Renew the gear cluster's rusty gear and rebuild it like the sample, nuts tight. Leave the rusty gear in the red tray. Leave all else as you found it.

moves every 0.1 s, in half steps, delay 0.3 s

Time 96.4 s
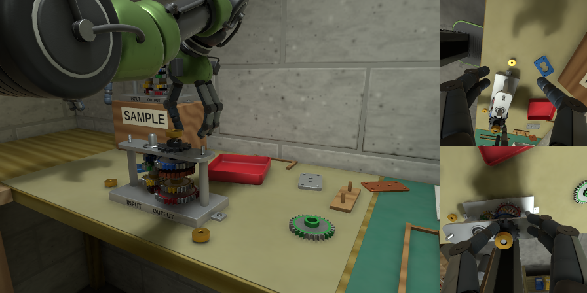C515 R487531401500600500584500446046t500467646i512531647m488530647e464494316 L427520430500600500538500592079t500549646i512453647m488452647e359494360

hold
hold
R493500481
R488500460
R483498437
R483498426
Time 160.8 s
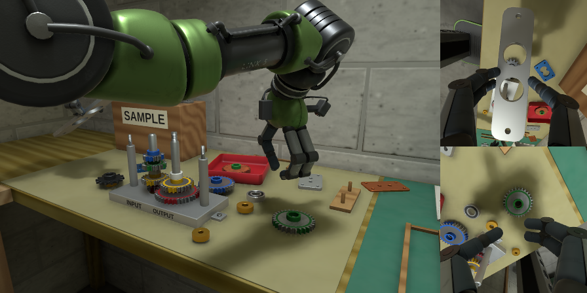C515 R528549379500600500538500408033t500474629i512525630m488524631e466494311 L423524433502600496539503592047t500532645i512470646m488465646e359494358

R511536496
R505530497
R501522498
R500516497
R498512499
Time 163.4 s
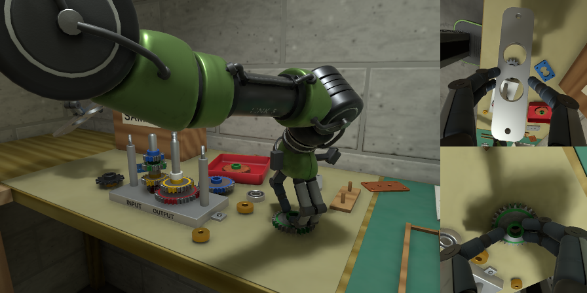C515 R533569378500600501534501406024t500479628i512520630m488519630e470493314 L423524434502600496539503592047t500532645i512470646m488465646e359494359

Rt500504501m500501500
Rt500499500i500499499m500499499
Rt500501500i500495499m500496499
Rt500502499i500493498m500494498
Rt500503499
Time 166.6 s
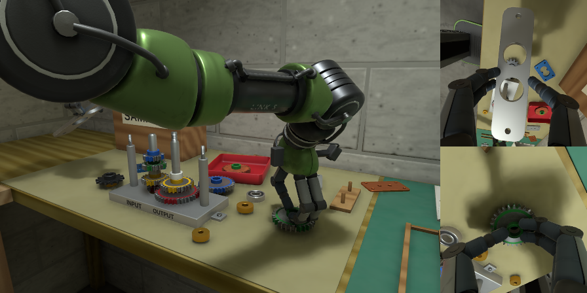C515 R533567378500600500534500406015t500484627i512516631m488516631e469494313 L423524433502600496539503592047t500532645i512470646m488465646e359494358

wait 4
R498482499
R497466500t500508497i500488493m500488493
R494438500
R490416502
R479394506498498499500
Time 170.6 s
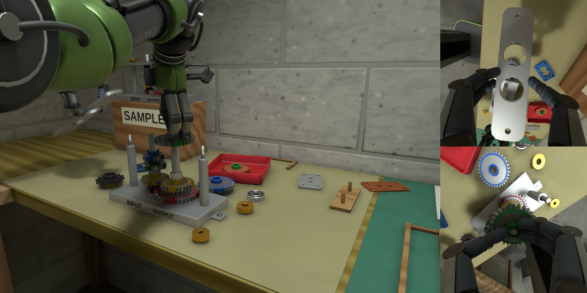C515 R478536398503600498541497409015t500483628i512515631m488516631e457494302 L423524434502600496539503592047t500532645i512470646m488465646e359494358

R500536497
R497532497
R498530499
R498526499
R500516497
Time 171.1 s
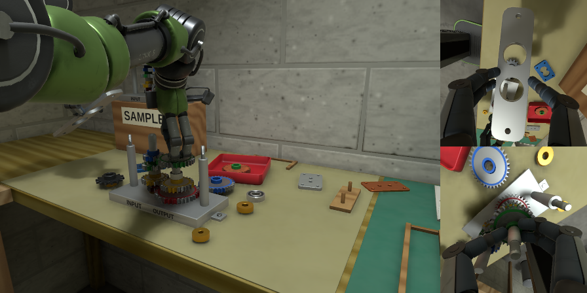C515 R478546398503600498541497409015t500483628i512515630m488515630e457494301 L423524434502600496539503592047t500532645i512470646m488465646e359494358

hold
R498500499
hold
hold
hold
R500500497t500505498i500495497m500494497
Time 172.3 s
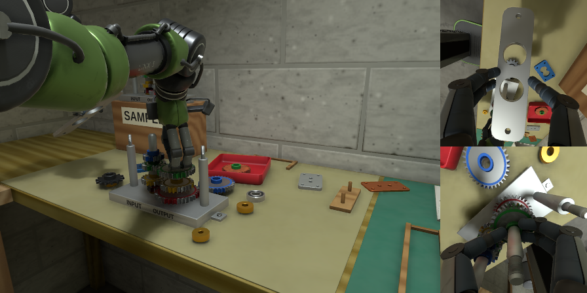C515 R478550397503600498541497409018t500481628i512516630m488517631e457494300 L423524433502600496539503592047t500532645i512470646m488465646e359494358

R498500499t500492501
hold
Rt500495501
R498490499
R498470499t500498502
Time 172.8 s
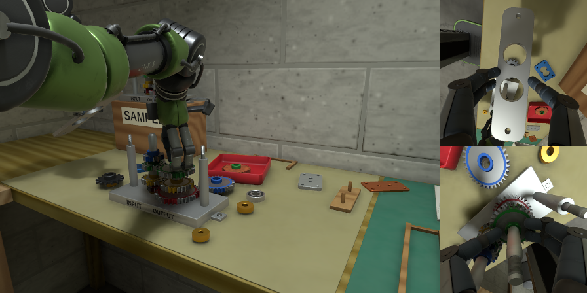C515 R478550397503600498541497409034t500473629i512524631m488524631e457494300 L423524433502600496539503592047t500532645i512470646m488465646e359494358

R498452499t500500501
R498442499t500504500
R500452497
R500470497t500504500
Rt500502500
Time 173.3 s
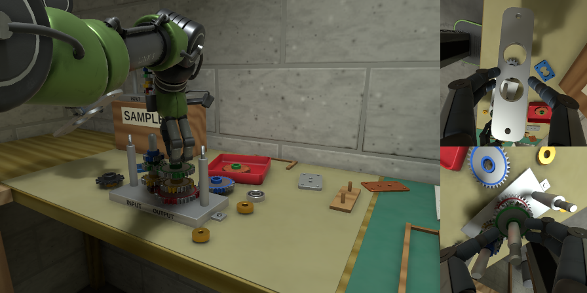C515 R478545397503600498541497409037t500470630i512524631m488525631e457494300 L423524434502600496539503592047t500532645i512470646m488465646e359494358

hold
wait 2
Rt500498502i500502502m500502502
Rt500487511i500512511m500512511
Rt500469517i500530517m500530517
Rt500459513i500538514m500538514
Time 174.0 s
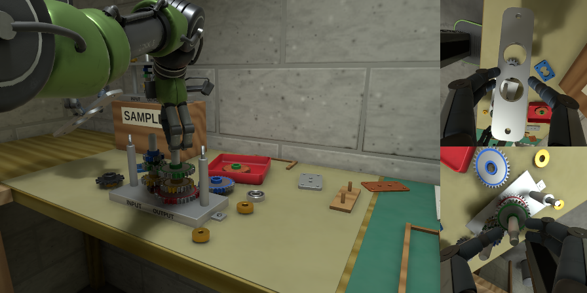C515 R478540397503600498541497409033t500474630i512524631m488525631e457494301 L423524433502600496539503592047t500532645i512470646m488465646e359494358

Rt500465505i500533506m500533506
Rt500480500
Rt500490499i500512499m500511499
Rm500506499
hold
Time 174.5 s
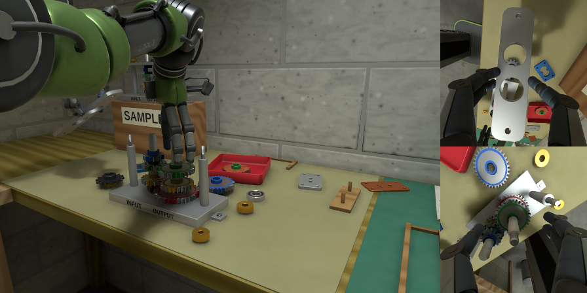C515 R478540397503600498541497409111t500434647i512562648m488563648e457494301 L423524433502600496539503592047t500532645i512470646m488465646e359494358

R500486500500498500500t500509500i500490500m500491500
R502464501t500512500i500488500m500488500
R515440513502492501500t500511499i500490499m500489499
R535428533502482501500t500510499i500491499m500490499
R559440557502474504500t500504501i500498500m500498500
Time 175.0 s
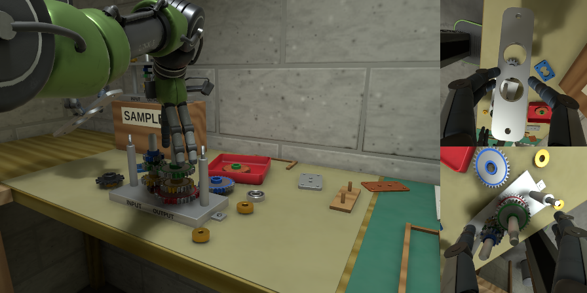C515 R478540397503600498541497409126t500426646i512572647m488572647e457494301 L423524433502600496539503592047t500532645i512470646m488465646e359494358

R577470576502470504500t500518502i500486502m500487502
R580514579500470503500t500503500i500498500m500498500
R571556568500474503500t500515500i500488501m500487501
R553590549502480501500t500495499i500503499m500503499
R535612530t500495499i500503499
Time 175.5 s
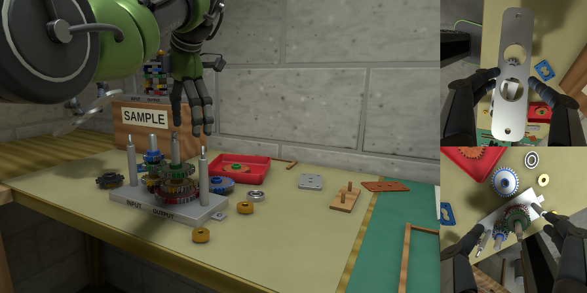C515 R488529408501600499554499416091t500446647i512555648m488555648e464493319 L423524433502600496539503592047t500532645i512470646m488465646e359494359

R518610516503494500500
R506594505
R502568501
R500544497
R500528497
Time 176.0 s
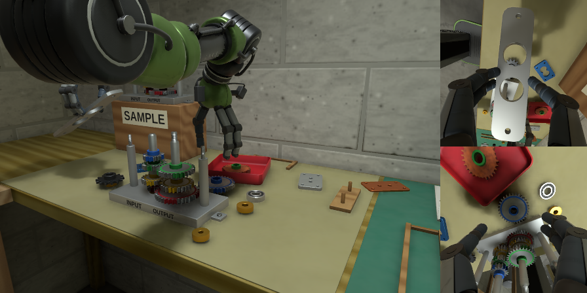C515 R497547417500600499563500423093t500444646i512555647m488555647e469492326 L423524433502600496539503592047t500532645i512470646m488465646e359494358

R500518497
R498512499
R498506499
hold
hold
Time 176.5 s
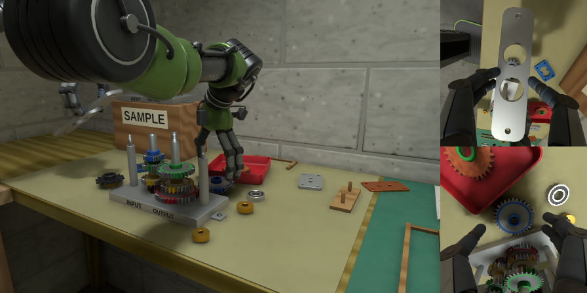C515 R498557417500600500564500423095t500443646i512556647m488556647e469491327 L423524434502600496539503592047t500532645i512470646m488465646e359494358

hold
R497514497500506500500
R495528496500510500500t500501500
R495540496500510500500t500505500i500497500m500497500
R497538497t500501500i500500499m500501500
R498526499t500505500i500496500m500496500
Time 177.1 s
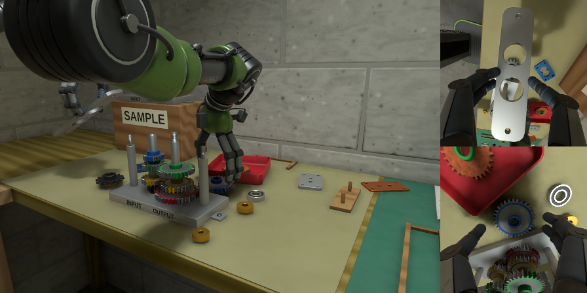C515 R498559417500600500562500422095t500443646i512556647m488556647e469492327 L423524433502600496539503592047t500532645i512470646m488465646e359494358

R498512499t500498500i500501500m500500499
Ri500500501m500500499
R500500497t500504500i500495500m500497500
Rt500512500i500488500m500488500
Rm500487501
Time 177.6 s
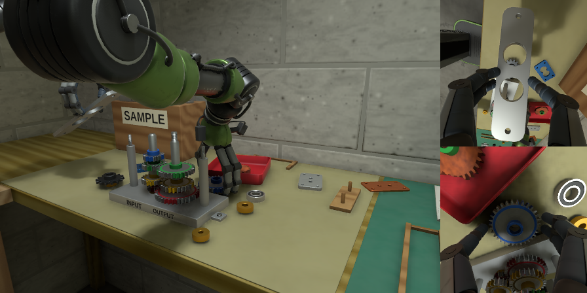C515 R497565417500600500560500420089t500447646i512554646m488553647e469491327 L423524433502600496539503592047t500532645i512470646m488465646e359494358

Rt500510500i500501500m500488500
Rt500513499i500489500
Rt500529495i500477498m500480498
Rt500540490i500466495m500469496
Rm500469495
Rt500541489i500463494m500466494
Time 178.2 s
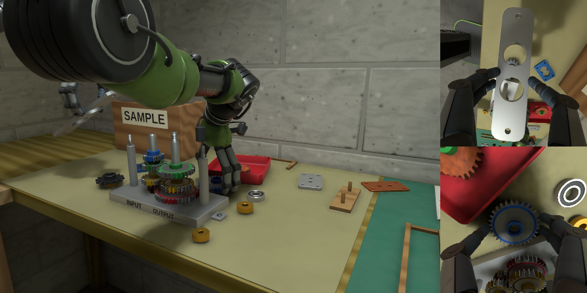C515 R497566417500600500560500420079t500453646i512549647m488547647e469491327 L423524433502600496539503592047t500532645i512470646m488465646e359494358

Rt500540489
Ri500463493
hold
R498498499
hold
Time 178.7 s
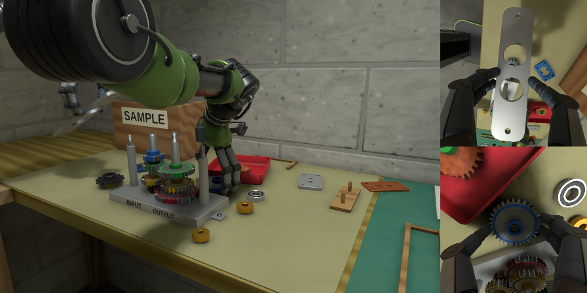C515 R497566417500600500560500420075t500456645i512549647m488546647e469491327 L423524433502600496539503592047t500532645i512470646m488465646e359494358

R498490499
R498476499
R498452499500502500500
R498426499500504500500
R497402495500508500500
R494380492500510500500
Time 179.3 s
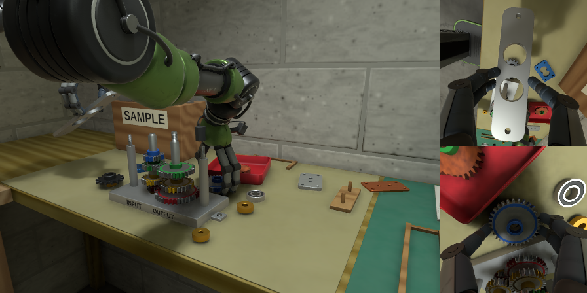C515 R497565417500600500560500420075t500456645i512549647m488546647e469492327 L423524434502600496539503592047t500532645i512470646m488465646e359494358

R486370485500514500500
R477370477500516500500
R464382463500520500500
R446398447500524500500
R429424429500528500500
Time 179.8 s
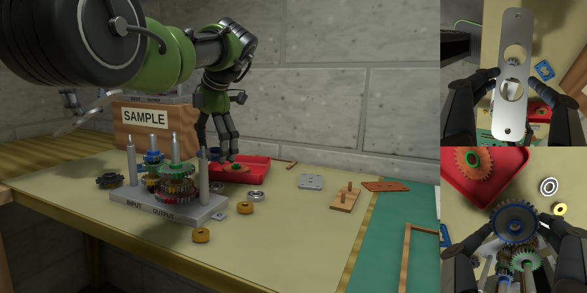C515 R496545416500600500555500416075t500456645i512549647m488546647e467492324 L423524433502600496539503592047t500532645i512470646m488465646e359494358

R418446420500532500500
R426476427500528500500
R446506447500520500500
R470522468
R486518485
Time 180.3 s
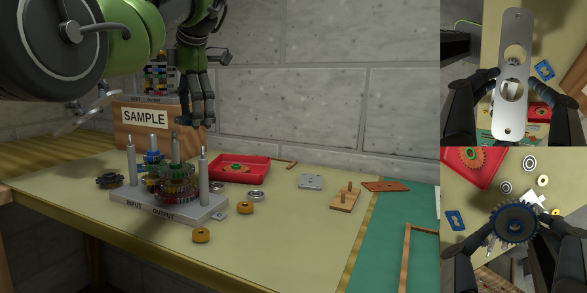C515 R485525405500600500539500408075t500456645i512549647m488546647e461494311 L423524434502600496539503592047t500532645i512470646m488465646e359494358

hold
hold
hold
hold
hold
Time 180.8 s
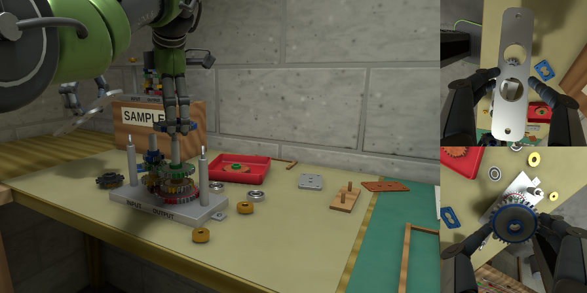C515 R478527398500600500531500405075t500456645i512549647m488546647e457494302 L423524434502600496539503592047t500532645i512470646m488465646e359494359

R495500496500496497500
R493502496500492494500
R493502496500492494500
R497504497
R497510497
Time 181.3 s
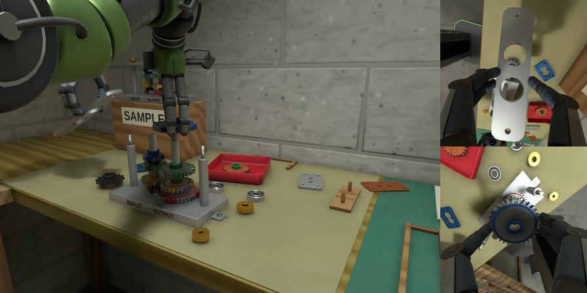C515 R477527398500600500531500405075t500456645i512549647m488546647e457494302 L423524433502600496539503592047t500532645i512470646m488465646e359494358

R498518496
R500530497
R500540497
R498546499
R498548499
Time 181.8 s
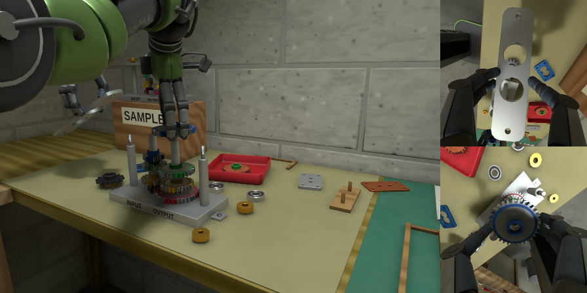C515 R477530398503600500534499406075t500456645i512549647m488546647e457494301 L423524434502600496539503592047t500532645i512470646m488465646e359494358

R500544497
R500538497
R500532497
R497526497
R497516497
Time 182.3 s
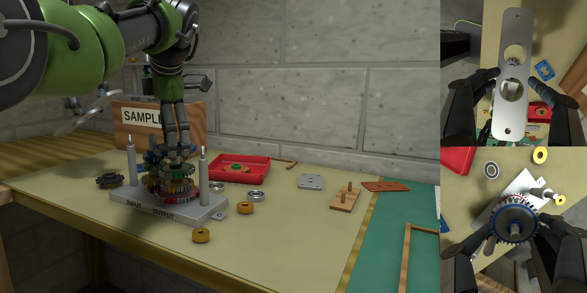C515 R477540398503600500534499406075t500456645i512549647m488546647e456494299 L423524434502600496539503592047t500532645i512470646m488465646e359494358

hold
hold
R500498497
hold
hold
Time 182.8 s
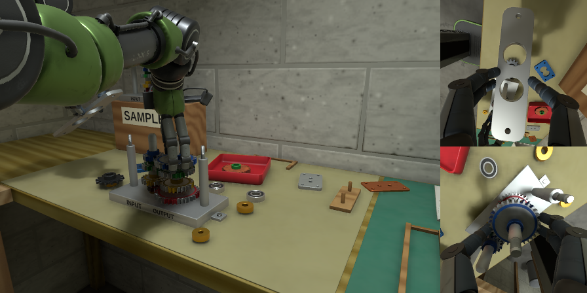C515 R477545398503600500534499406075t500456645i512549647m488546646e456494298 L423524434502600496539503592047t500532645i512470646m488465646e359494358

R500500497t500521498i500481499m500483499
Rt500499500i500500501m500500501
Rt500499500i500501500m500501500
Rt500498500i500503500m500503500
Rt500498500i500503500m500503500
R498500499t500491500i500508500m500507500
Rt500490500i500506500
Rt500493501i500501500m500504500
Rt500498501m500501500
hold
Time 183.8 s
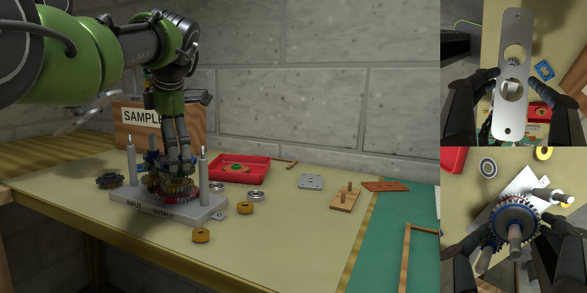C515 R477545398503600500534499406088t500448645i512555647m488552647e456494298 L423524434502600496539503592047t500532645i512470646m488465646e359494358

R498488499t500510500i500494500m500492500
R498468499t500511500i500489500m500489500
R508450507500494500500t500511500i500489500m500489500
R524440521500484500500t500511500i500501500m500489500
R547456541500474503500t500511500m500488500
R566490558500468503500t500504500i500496500m500497500 Lt500473491i500517495m500526494
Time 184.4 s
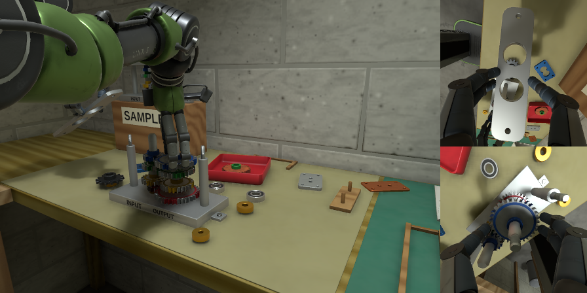C515 R477543398503600500535499406079t500452646i512549647m488547647e456494298 L423524433502600496539503592047t500532645i512470646m488465646e359494358

R577526570499466504500t500515497i500481498m500489498
R580550573499466502500t500504500i500494500m500497500
R569566564500470503500t500502500i500495500m500497500
R553582546502478501500t500501500i500497500m500498500
R533582529502486501500t500498500i500494500m500501500
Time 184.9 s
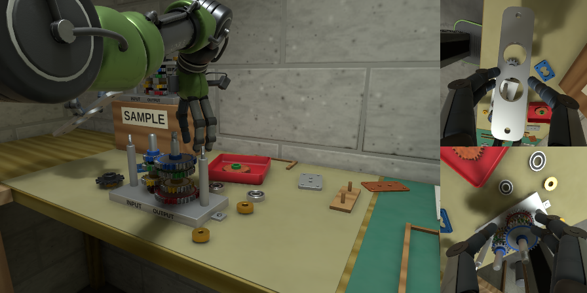C515 R490541410501600500554499416049t500469645i512537646m488533646e464494317 L423524434502600496539503592047t500531645i512470646m488465646e359494359

R518572513500492500500 Li500518495m500528493
R507552504m500501500
R503532500
R498520499
R498516499
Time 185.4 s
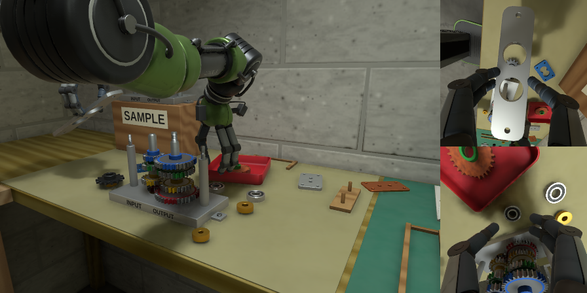C515 R498555417500600499563500423051t500466645i512534647m488533646e469492326 L423524433502600496539503592047t500531645i512470646m488465646e359494358

R497512497
hold
hold
hold
R496516502
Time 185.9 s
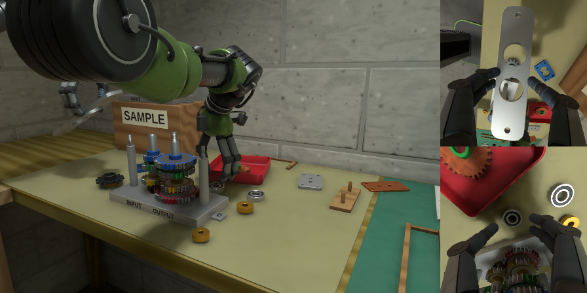C515 R498560417500600499564500423051t500466645i512534647m488533646e470491327 L423524433502600496539503592047t500531645i512470646m488465647e359494358

R495530503501500498500i500499500
R495540503t500504500i500496500m500497500
R499536502t500500501i500499500m500500501
R498524499t500505499i500496499m500496499
Rt500499500i500501500m500499500
Ri500501500m500499500
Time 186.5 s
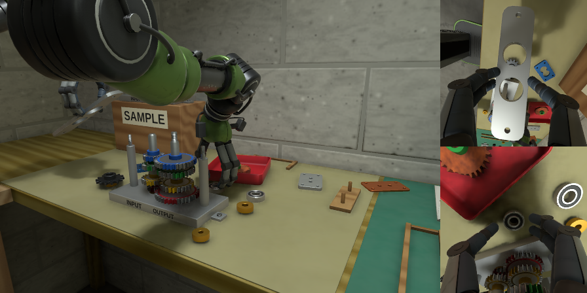C515 R497564417500600500564500423050t500466645i512533647m488533646e470491328 L423524433502600496539503592047t500531645i512470646m488465647e359494358

R498500499t500503500i500496500m500497500
Rt500511500i500488500m500488500
hold
Rt500506499i500495499m500495499
Rt500518493i500487496m500488496
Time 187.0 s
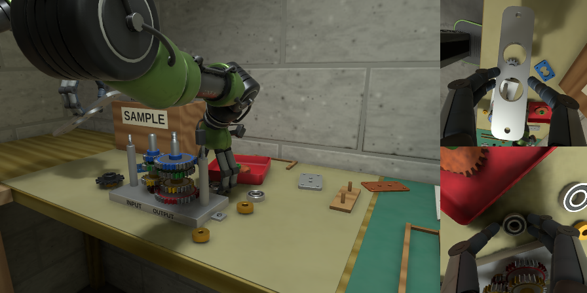C515 R497567417500600500564500423046t500468645i512531646m488531646e470491329 L423524433502600496539503592047t500531645i512470646m488465647e359494358

Rt500531484i500477490m500478490
Rt500534482i500473488m500474489
Rt500533483i500471488m500472489
Rt500532484i500470488m500471488
hold
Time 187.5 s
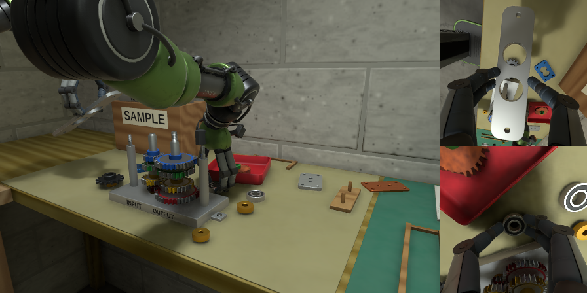C515 R497567418500600500564500423031t500476644i512524646m488524646e470491329 L423524433502600496539503592047t500531645i512470646m488465647e359494358

hold
R500484497
R500466497
R498436499502504501500
R494412498500506500500
R484392491500510500500
R471380488500512500500
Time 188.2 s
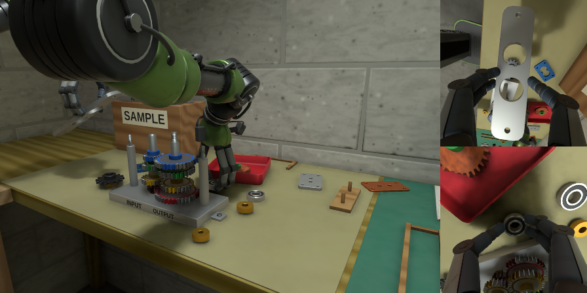C515 R497563418500600500563500423030t500478643i512524646m488524646e469491328 L423524434502600496539503592047t500531645i512470646m488465647e359494358

R453380480500514500500
R433388473500518500500
R413406466499520502500
R398424461499522502500
R390438459499522502500
